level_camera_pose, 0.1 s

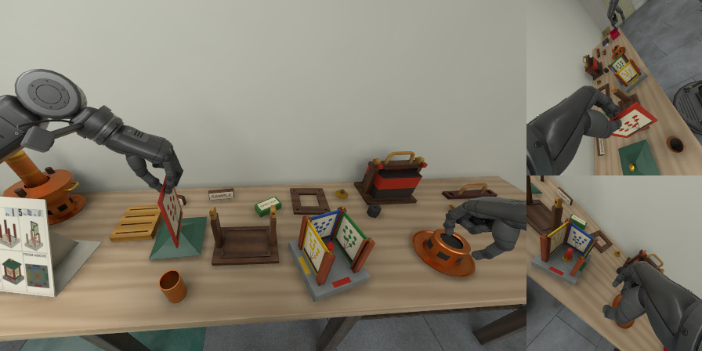R 411 356 244, 1 100 -1, -23 1 97, 25, tips 15 19 124, 15 75 125, 6 43 74, -10 40 66, -21 39 59. L -216 284 333, 2 100 1, -98 2 -20, 0, tips 15 -40 124, 23 -54 125, 7 -54 125, -10 -42 56, -22 -42 51. Base. Camera 660, 0 61 80, 100 0 0
R603589311501600499477501597025t500500500i500500500m500500500r500500500l500500500 L446571333502600501402502480000t500500500i500500500m500500500r500500500l500500500 B500500500

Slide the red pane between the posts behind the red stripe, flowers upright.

Rl500501499 L455571329502600501400502498000t501487496i499507497m499506497r500501500l501501501
